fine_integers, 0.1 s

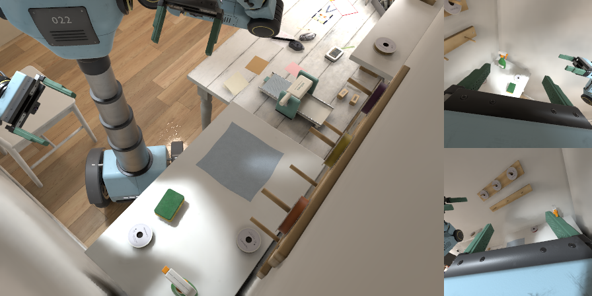R 403 13 1359, 52 85 -7, 80 -51 -32, 110. L 316 304 1473, 80 -34 -50, -40 -92 -2, 110. Camera 851 300 1965, -48 10 -87, 12 99 5
40292,1324,135889,-17152,-6311,-13313,11000,31572,30445,147278,25077,-5436,14628,11000

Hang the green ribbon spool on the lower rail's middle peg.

40291,1320,133889,-17159,-6312,-13315,11000,31573,30441,145378,25089,-5440,14619,11000
